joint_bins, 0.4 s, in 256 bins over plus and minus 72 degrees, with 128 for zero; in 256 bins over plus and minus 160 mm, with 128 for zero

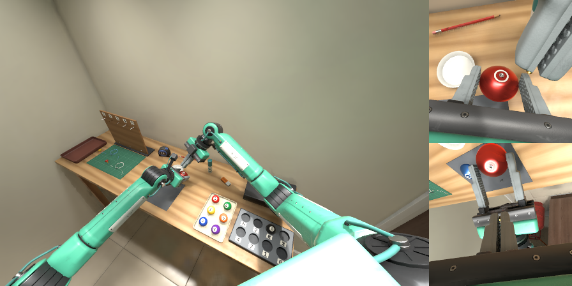R joints 41 18 -28 89 -109 92 104, 638 -65 984, 0 68 -74, -90 -32 -29, 3. L joints 43 18 -60 90 -143 53 -5, 667 -52 888, 50 -53 -69, -83 -51 -21, 54. Torso joints 705. Camera 136 -29 1507, 73 -26 -63, -34 -94 0

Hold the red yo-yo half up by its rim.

128 128 128 128 128 128 128 0 141 128 121 142 123 169 133 103 128
